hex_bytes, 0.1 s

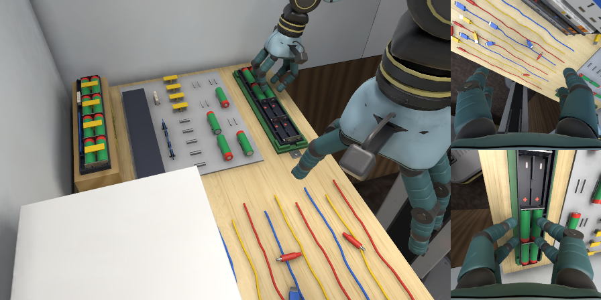R 113 514 719, -23 97 -7, -92 -24 -31, 28, tips 19 -21 131, 19 23 131, -19 23 131, -19 -20 131. L 145 293 218, 0 100 0, -73 0 68, 112, tips 19 66 131, 19 -66 131, -19 -66 131, -19 66 131. Base. Camera 561, 0 73 69, 100 0 0

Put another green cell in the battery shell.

7DB91F8398907FD80EC0D8008008008008008008008008008008008007FE7FB7FF800800800000800800800800800800800800800800800800800800800
